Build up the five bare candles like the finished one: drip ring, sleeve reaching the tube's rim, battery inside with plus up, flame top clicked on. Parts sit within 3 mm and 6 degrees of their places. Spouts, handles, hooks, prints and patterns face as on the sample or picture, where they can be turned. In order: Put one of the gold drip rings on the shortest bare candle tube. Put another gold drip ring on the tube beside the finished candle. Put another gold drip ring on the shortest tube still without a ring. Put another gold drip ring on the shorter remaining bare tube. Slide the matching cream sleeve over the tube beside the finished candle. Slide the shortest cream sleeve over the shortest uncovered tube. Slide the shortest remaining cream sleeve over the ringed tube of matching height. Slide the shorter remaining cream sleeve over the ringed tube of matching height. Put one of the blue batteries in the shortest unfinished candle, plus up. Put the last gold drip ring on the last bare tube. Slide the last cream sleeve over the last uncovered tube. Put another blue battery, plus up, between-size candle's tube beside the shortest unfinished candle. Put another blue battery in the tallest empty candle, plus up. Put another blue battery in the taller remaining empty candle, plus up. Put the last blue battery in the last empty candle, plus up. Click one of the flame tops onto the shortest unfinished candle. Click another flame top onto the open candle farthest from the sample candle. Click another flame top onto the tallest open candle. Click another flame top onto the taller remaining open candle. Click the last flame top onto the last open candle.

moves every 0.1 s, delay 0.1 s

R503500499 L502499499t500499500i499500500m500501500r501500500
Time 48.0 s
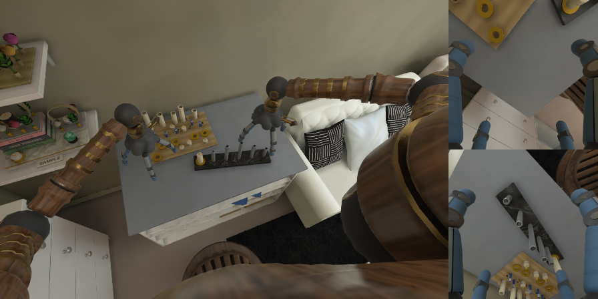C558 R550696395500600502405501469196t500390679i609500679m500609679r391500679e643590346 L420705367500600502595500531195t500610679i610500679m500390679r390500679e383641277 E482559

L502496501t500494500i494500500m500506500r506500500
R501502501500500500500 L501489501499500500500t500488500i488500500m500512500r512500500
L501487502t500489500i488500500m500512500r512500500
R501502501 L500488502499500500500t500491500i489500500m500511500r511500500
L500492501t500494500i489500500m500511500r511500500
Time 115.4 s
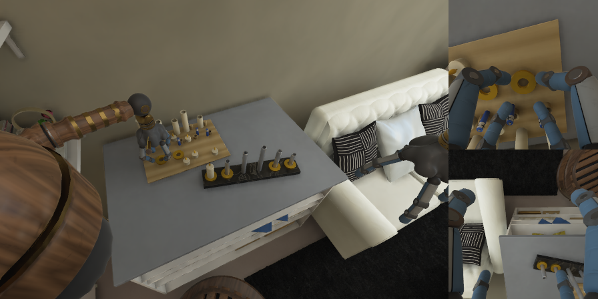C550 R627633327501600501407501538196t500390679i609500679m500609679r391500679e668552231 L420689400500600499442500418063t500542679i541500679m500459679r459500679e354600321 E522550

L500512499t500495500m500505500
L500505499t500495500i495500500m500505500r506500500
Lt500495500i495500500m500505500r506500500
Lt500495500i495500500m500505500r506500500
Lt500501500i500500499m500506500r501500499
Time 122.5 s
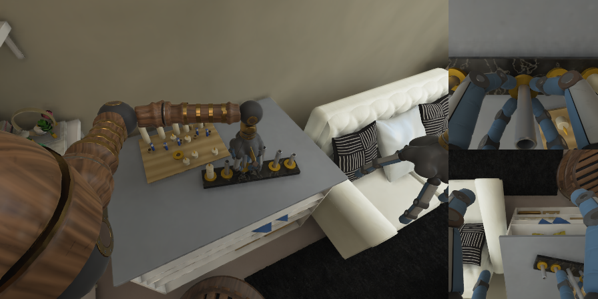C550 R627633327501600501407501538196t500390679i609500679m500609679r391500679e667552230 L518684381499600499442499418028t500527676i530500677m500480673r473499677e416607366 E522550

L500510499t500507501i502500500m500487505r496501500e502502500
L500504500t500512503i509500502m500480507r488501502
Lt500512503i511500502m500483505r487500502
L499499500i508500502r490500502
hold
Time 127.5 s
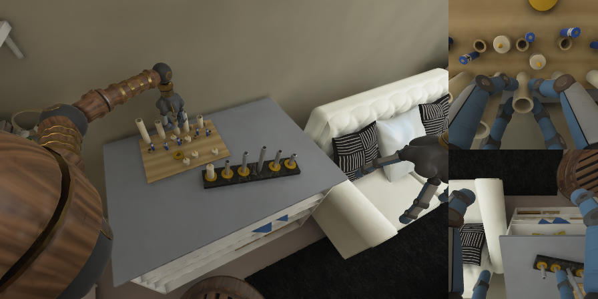C550 R627633327501600501407501538196t500390679i609500679m500609679r391500679e667552230 L433683447500600500460500408029t500523679i524500680m500475679r476500679e385598354 E522550

Lt500496498i495500497m500503498r504500497
Lt500490496i489500494m500509495r511500494
L500498499t500486494i482500491m500514492r517500491
L500490498t500487494i481500491m500517491r518500491
L501480498i482501491
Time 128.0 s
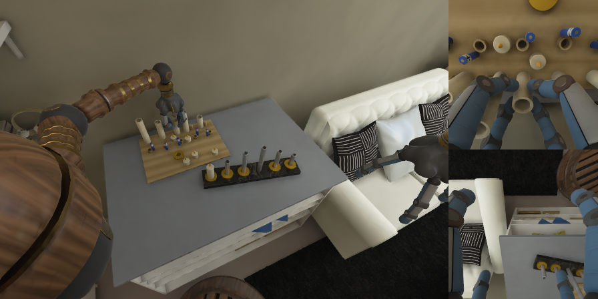C550 R627633327501600501407501538196t500390679i609500679m500609679r391500679e667552230 L433683447500600500460500408026t500522678i523500679m500477679r477500678e385598354 E522550

L502468498e498483504
L504459495e496478504
L510456488e495480502
L518458480e494482500
L525466473500502500500
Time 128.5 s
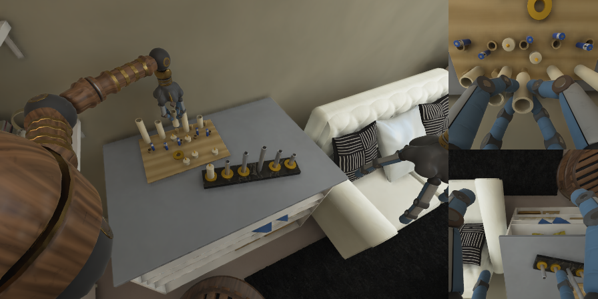C550 R627633327501600501407501538196t500390679i609500679m500609679r391500679e667552230 L435665444500600500460500408025t500522679i522499679m499477678r478500678e381589354 E522550

L531476467
L534485464499503500500
L535490463499504500500e503501502
L536493463499504499500e504500503
L536494462499504499500e507501505
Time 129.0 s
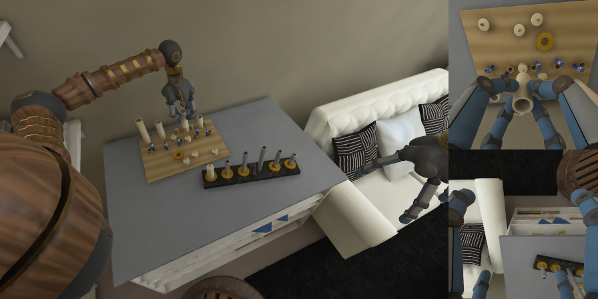C550 R627633327501600501407501538196t500390679i609500679m500609679r391500679e667552231 L452653427499600501456501410025t500522679i522499679m499477678r478500678e378586353 E522550

L536495461499504500500e510502507
L537495462499504500500e510503507
L536495462499504499500i482502491m502517491e514504509
L536494462499505499500e515502510
L536494462499505500500e516502511
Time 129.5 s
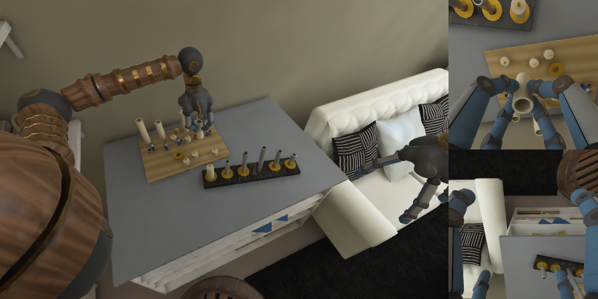C550 R627633327501600501407501538196t500390679i609500679m500609679r391500679e667552231 L472650406500600501449500414025t500522679i522500679m500477678r478500678e381586355 E522550

L535495463499504500500e521502513
L536496463499503499500e522503513
L535498463499503499500e524504513
L530501467e522506511
L524504473e520506509
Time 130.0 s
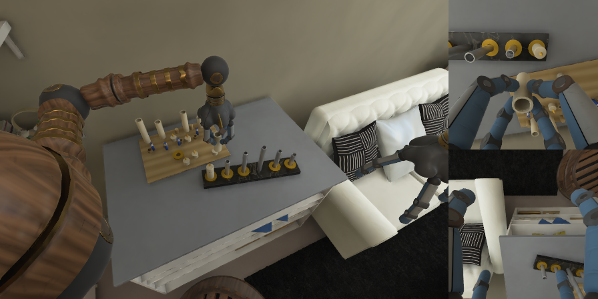C550 R627633327501600501407501538196t500390679i609500679m500609679r391500679e667552231 L492648386500600500443500418025t500522679i522500679m500477678r478500678e391587361 E522550

L515506482
L507507491
L502505496
hold
L499499499500501500500
